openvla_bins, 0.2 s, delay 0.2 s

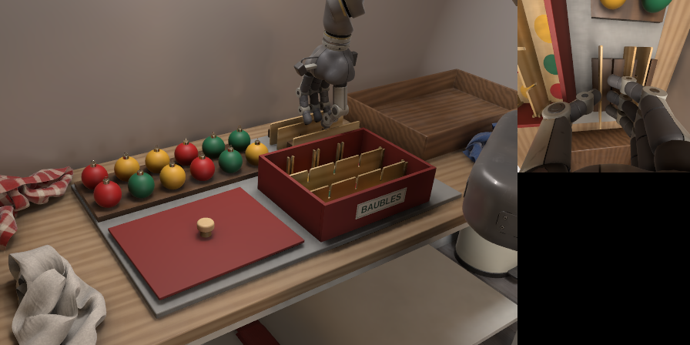R 149 -132 1292, -9 81 57, -52 -53 67, 8, tips 0 -17 175, 30 15 178, 0 15 178, -30 15 178. Base. Camera 628, 3 -87 -49

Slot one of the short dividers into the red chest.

128 138 133 128 127 127 14 128 128 128 128 128 128 128 128 128 128 128 128 128 128 128
